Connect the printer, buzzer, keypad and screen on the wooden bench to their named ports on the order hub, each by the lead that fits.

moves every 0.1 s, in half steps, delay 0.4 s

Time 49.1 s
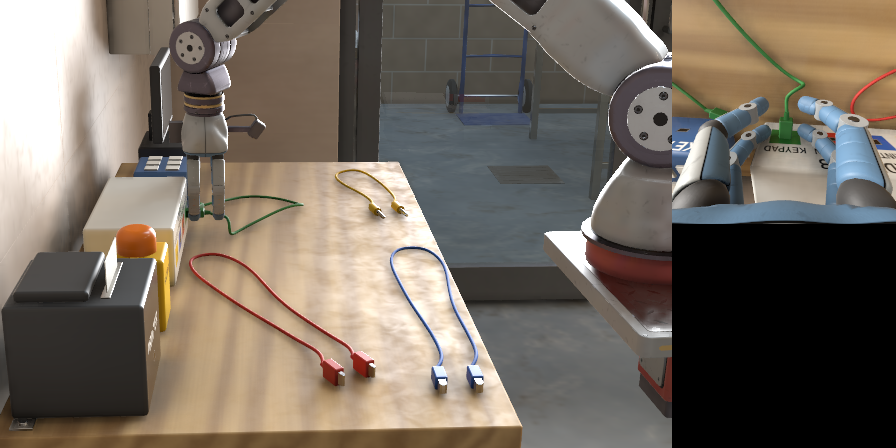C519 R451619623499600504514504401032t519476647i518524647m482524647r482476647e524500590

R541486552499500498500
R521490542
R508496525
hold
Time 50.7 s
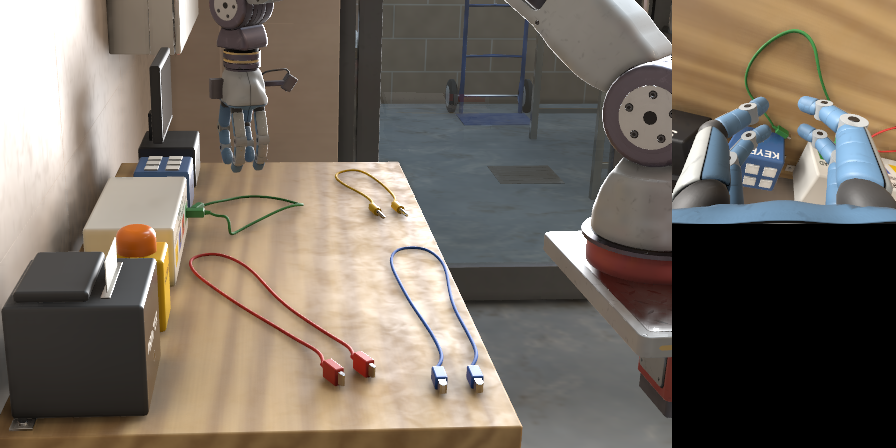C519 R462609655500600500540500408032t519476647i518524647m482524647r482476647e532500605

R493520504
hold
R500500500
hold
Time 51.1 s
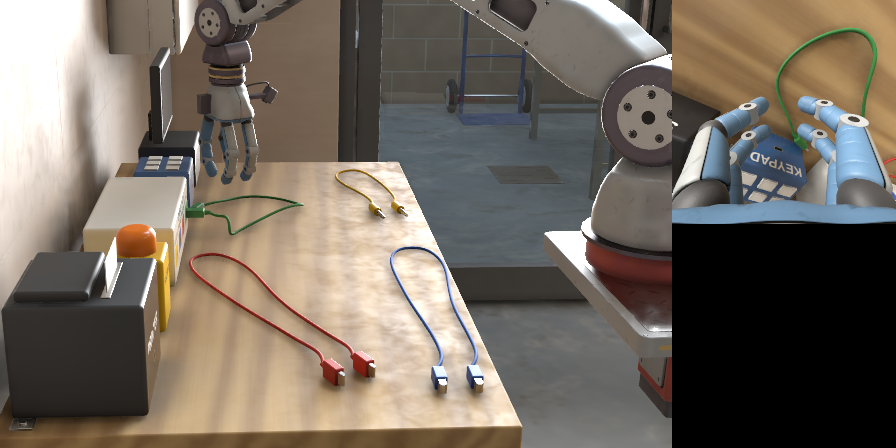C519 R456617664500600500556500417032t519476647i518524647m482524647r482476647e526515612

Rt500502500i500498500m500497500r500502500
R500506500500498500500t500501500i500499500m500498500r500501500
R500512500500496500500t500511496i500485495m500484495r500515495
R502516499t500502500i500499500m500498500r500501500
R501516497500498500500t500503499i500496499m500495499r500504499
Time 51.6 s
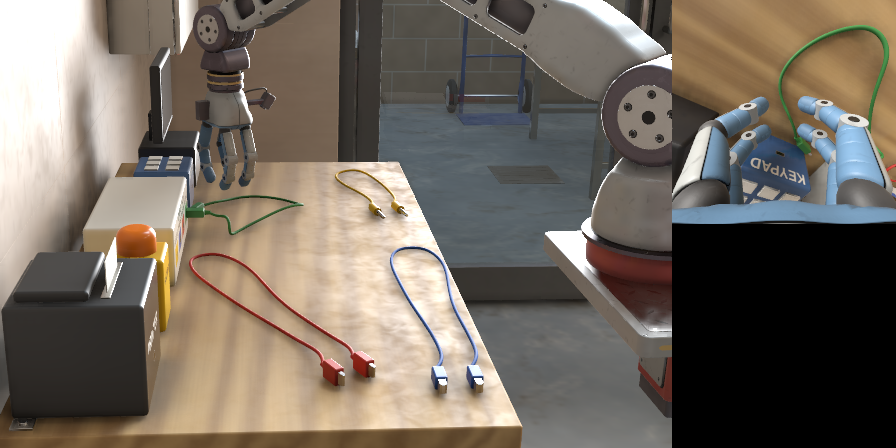C519 R455619664500600500557500418032t519476647i518524647m482524647r482476647e525518613

R501522497t500497502i500504502m500505502r500496502
R500528500
R500528500
R500524500502500499500
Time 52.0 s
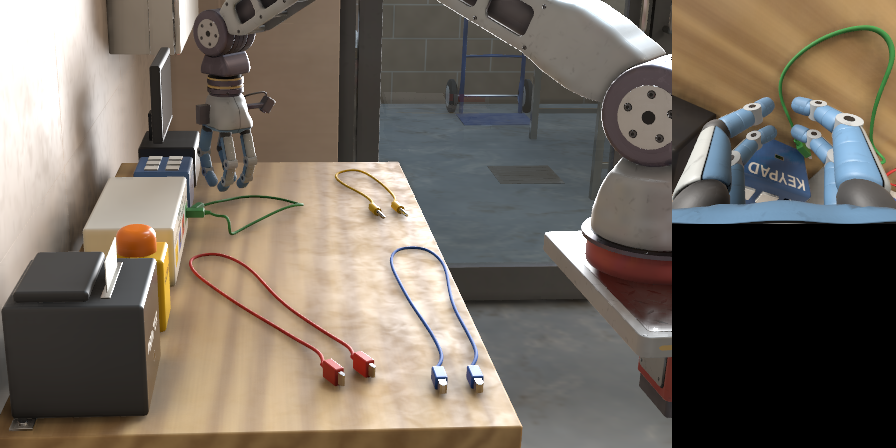C519 R455621664500600500558500419017t519483645i518516644m482515645r482484644e525518613

R500514500
Ri500501500
hold
Ri500501501
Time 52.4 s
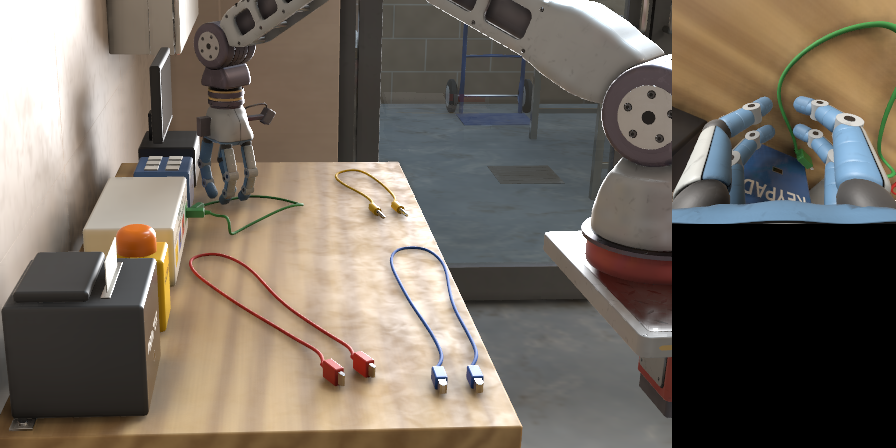C519 R456627664500600500559500419023t519480647i518519646m482519647r482481646e524521614

hold
R500508500t499499500r500499501
Rt499501500i500499501m500499501r500501501
Rt500505500i500496500m500496500r500504500
Ri500495500r500505500
Rt500505500i500495500m500495500r500505500
Rt500505500i500495500m500495500r500505500
Rt500505500i500495500r500505500
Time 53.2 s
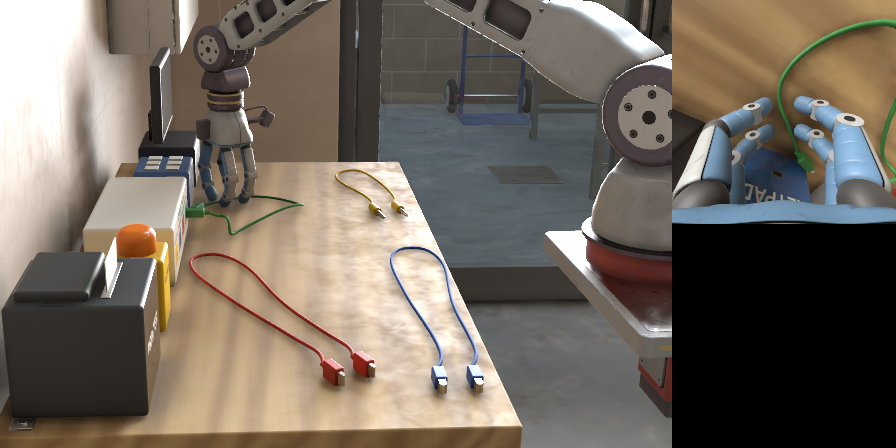C519 R455627664500600500559500419023t518481647i518519647m482520647r482481647e523521614

Rt500505500i500495500m500495500r500505500
Rt500505500i500495500r500505500
R502508499t500505500i500495500m500495500r500505500
Rt500505500i500495500m500495500r500505500
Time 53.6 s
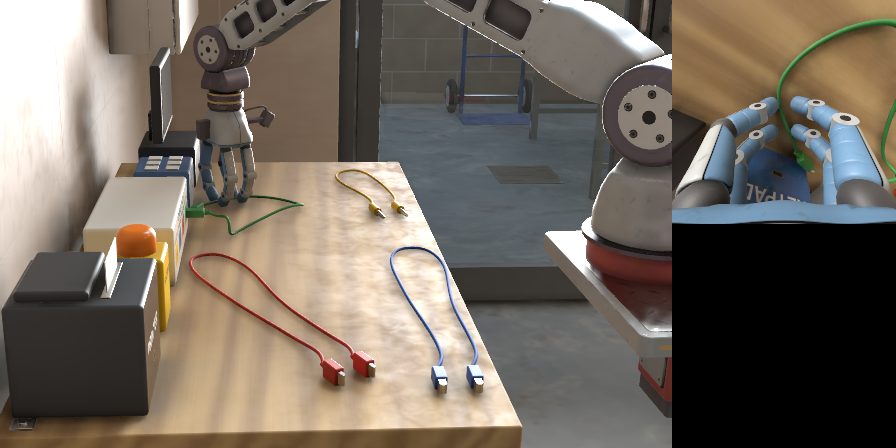C519 R455627664500600500558500419011t518488647i518515647m482515646r482486647e523521614

Rt500505500i500495500m500495500r500505500
Rt500505500i500495500m500495500r500505500
Rt500506500i500494500m500494500r500506500
Rt500505499i500493499m500493499r500507499
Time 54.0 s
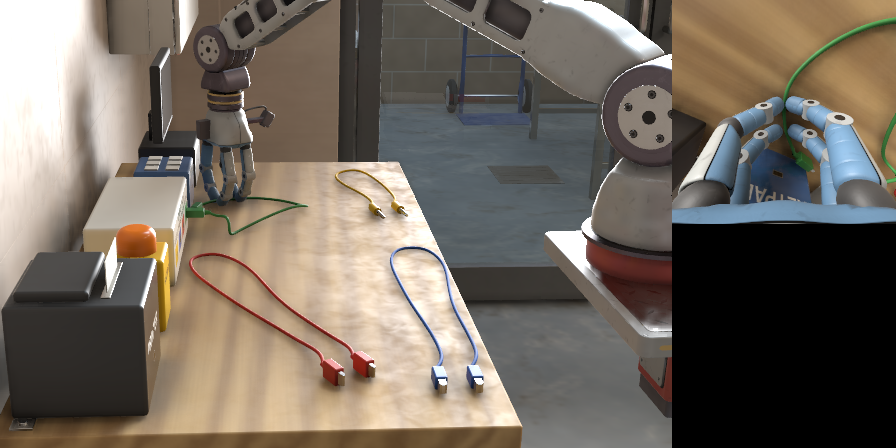C519 R455627664500600501559500419000t518494647i518509647m482511646r482491647e523521614

Ri500492499m500492499r500507499
Rt500511494i500486493m500486493r500514493
Rt500526485i500466478m500466479r500534478
Rt500536473i500452459m500452460r500548458
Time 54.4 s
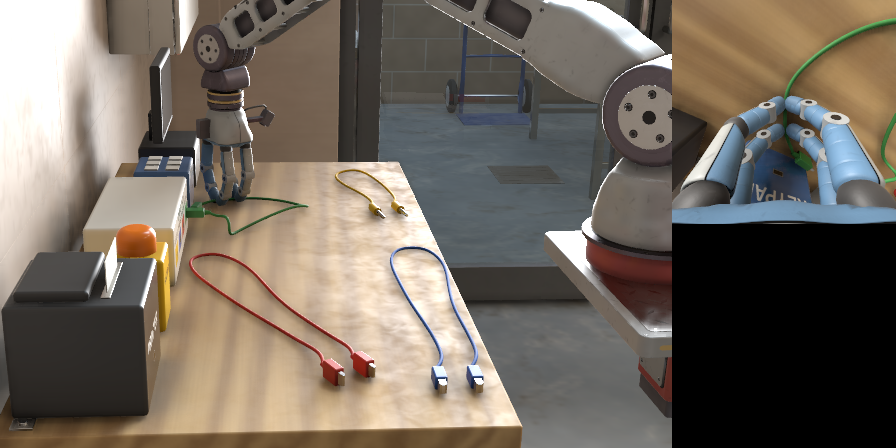C519 R455627664500600501559501419000t518495649i518509648m482510648r482493648e523521614

Rt500538469i500449452m500448453r500551452
Ri500449453m500449454
hold
hold
R515504508
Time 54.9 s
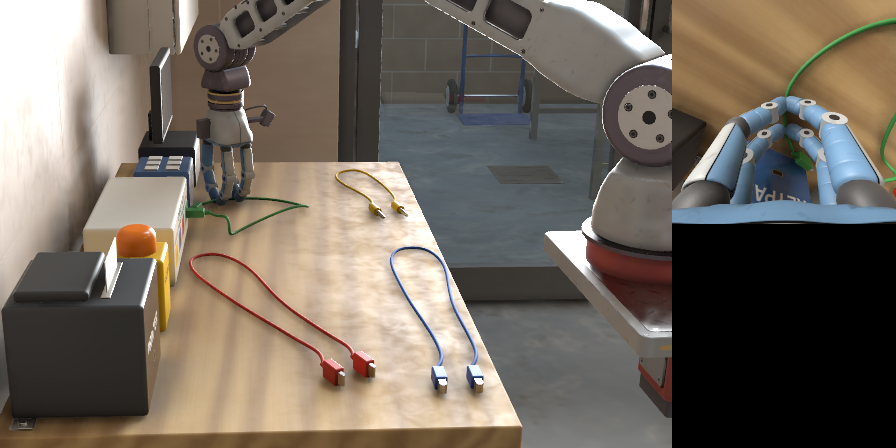C519 R455627664500600501558500419000t518498647i518508648m482509648r482494648e523521614

R531498513500502500500
R542496514500514500500m500452456r500547456
R540496508500528500500
R537498505500536500500
R532500501498540501500
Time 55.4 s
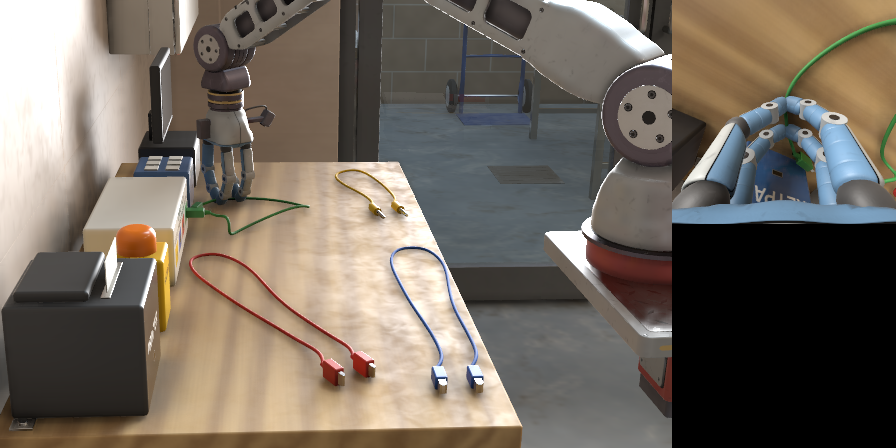C519 R456627665501600501559500419000t518499647i518508648m482506647r482498646e524521614

R529500497498540501500
R528500495500540500500
R529502493500542500500
R527502492500542500500
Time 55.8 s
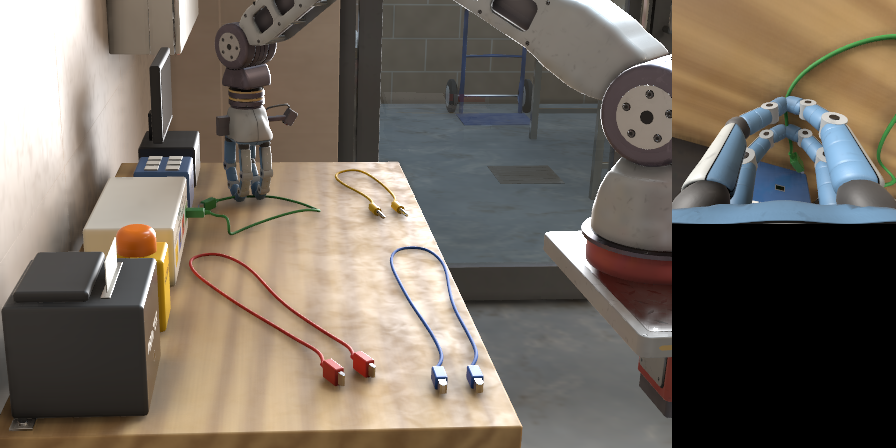C519 R464626667500600501547500412000t518499647i518508648m482506647r482497646e528515615

R526502490500538500500
R526502490500532500500
R527502492500522500500
R521502493500514500500
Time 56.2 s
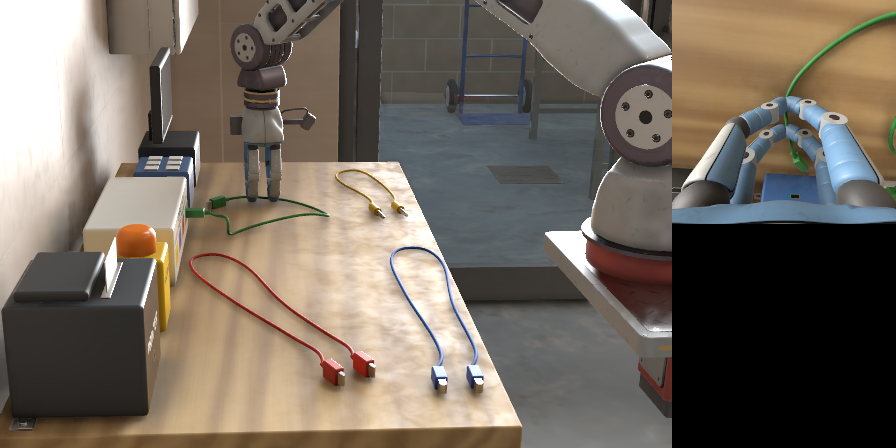C519 R471627666500600500514500401000t518499647i518508648m482506647r482497646e531510615

R513502496
hold
hold
hold
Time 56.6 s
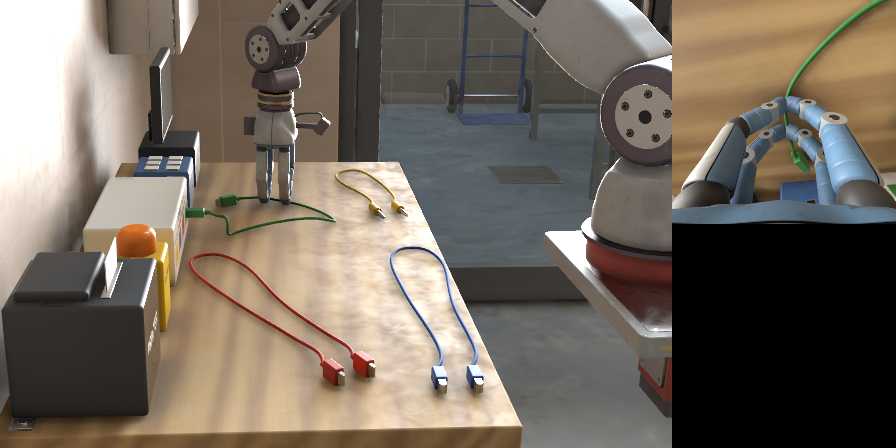C519 R477627664500600500491500400000t518499647i518508648m482506647r482497646e534506615

Rt500533474i500452459m500455462r500543462
Rt500515488i500471480m500474482r500524482
Rt500492498i500500496m500501497r500495498
Rt500483500i500512499m500512500r500484500
Rt500482501i500515500m500515501r500482501
Rt500489502i500512502m500515502r500485502
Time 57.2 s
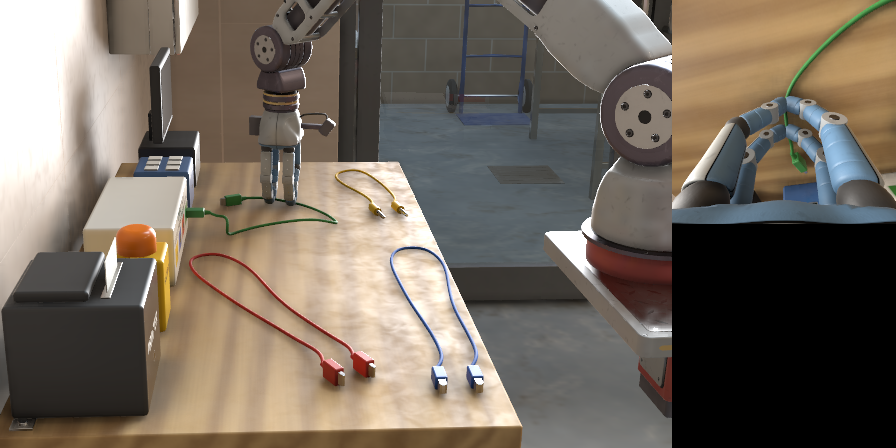C519 R478627663500600500488500401000t518499647i518508648m482506647r482497646e535505614

Rt500497501i500504501m500505501r500495501
Rt500501500r500501500
R496488499500498500500t500496500i500504500m500503500r500498500
R487468498500494500500
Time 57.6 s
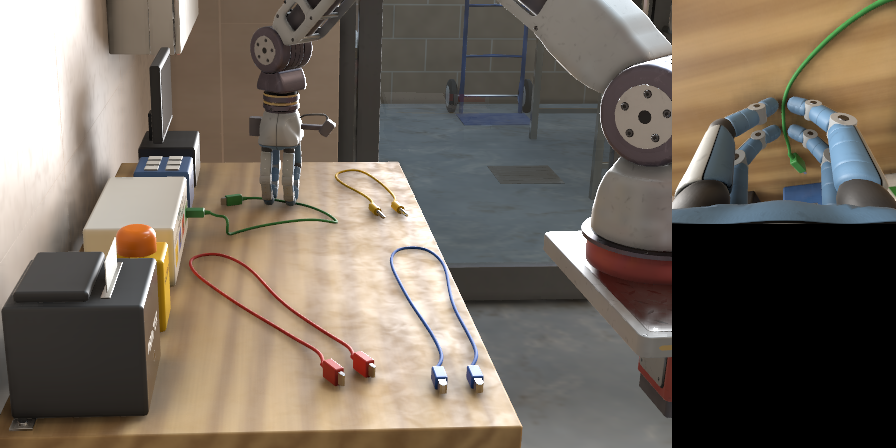C519 R478627663500600500488500401016t518483646i518515646m482515646r482485646e535505614

R474460498499478498500i500504500
R460468500501456496500
R451480498500446494500
R453488498500446494500
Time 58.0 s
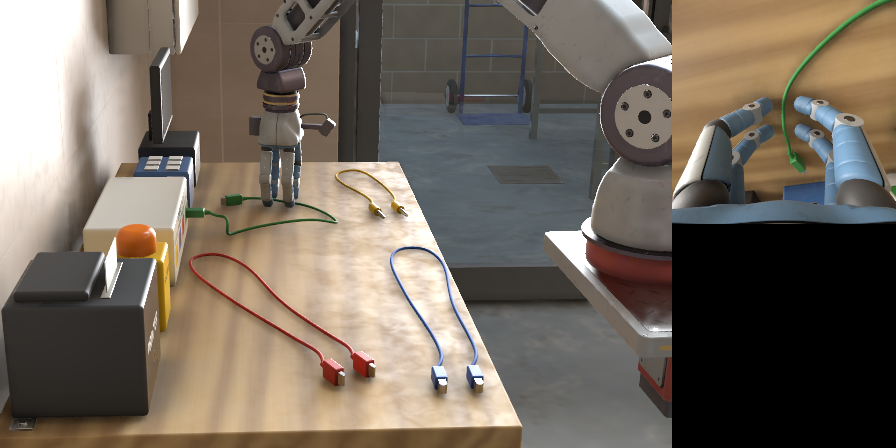C519 R478627663500600500488500401023t518480647i518519647m482521647r482480647e535505614

R458492499501454496500
R464494499501466497500
R477496499502480499500
hold
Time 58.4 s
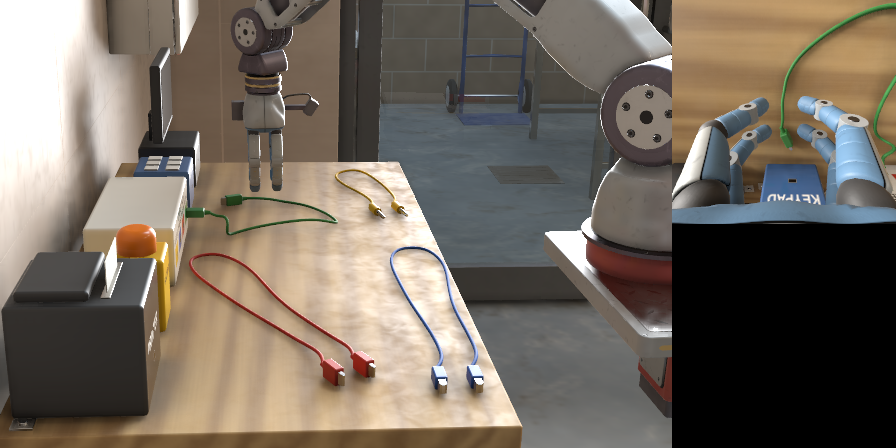C519 R470619663502600500515500401032t518476647i518524647m482524647r482476647e532506612

R497500499500498500500
hold
hold
R503504497517500507500t500504500i500496500m500496500r500504500
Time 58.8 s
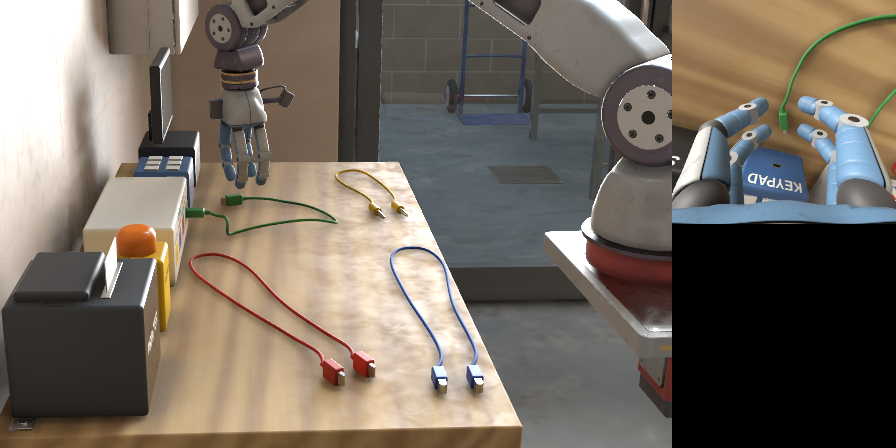C519 R463618663505600502541500409032t518476647i518524647m482524647r482476647e528511611

R508508493534498515500t500506500i500495500m500495500r500505500
R511508488541496518500t500506500i500495500m500495500r500505500
R509508489539496519500t500505500i500495500m500494500r500505500
R507506487535496518500t500505498i500493498m500493498r500507498
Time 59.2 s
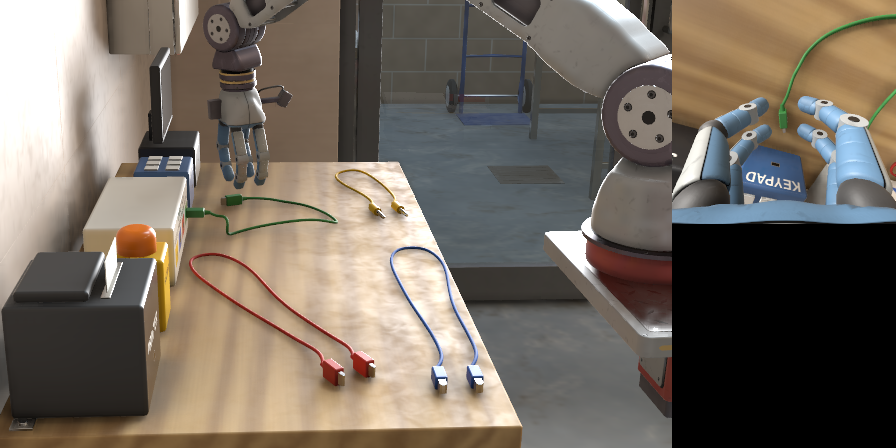C519 R463618662505600502542500409032t518476647i518524647m482524647r482476647e527511611

R507508489532496515500t500516493i500477490m500477490r500523490
R506514492523498512500t500501500i500499500m500499500r500501500
R501520496511500507500t500496502
R500524500
